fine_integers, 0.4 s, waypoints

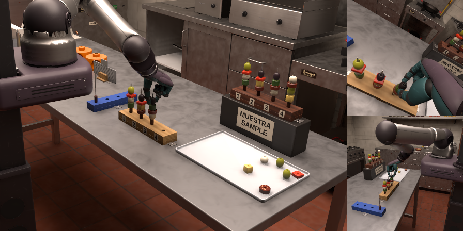R 401 20 122, -2 21 -98, 99 11 0, 7, tips 15 31 124, 16 61 126, 7 45 62, -10 42 56, -22 42 51. Base. Camera -319 -1090 657, 54 74 -41, 82 -57 5
40066,1968,12169,-19915,-22130,-2111,698,1523,3109,12413,1570,6093,12556,669,4519,6246,-1033,4218,5614,-2182,4157,5113,0,0,0

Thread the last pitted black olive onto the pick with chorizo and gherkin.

39975,2414,15338,-19910,-22130,-2115,1685,1501,2526,12427,1458,6699,12572,669,4519,6445,-1033,4068,5864,-2182,4057,5363,-6,7,0
